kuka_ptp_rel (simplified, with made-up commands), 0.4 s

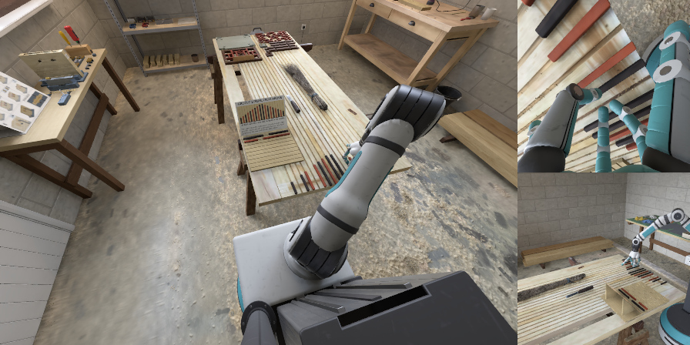R joints 52 43 92 0 43 -139, 428 -466 791, 2 -3 -100, 4 100 -3, 20, tips 0 -18 146, 110 -36 132, 11 14 147, -11 14 146, -110 -35 132. Torso joints 604. Base. Head -15 56. Camera 10 166 1539, 54 -14 -83, -26 -97 0

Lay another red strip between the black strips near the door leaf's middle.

PTP_REL {A1 -6.25, A2 -1.54, A3 1.03, A4 -0.45, A5 0.86, A6 20.34}
SET_index({index_x 0.8, index_y -0.1, index_z -0.9})
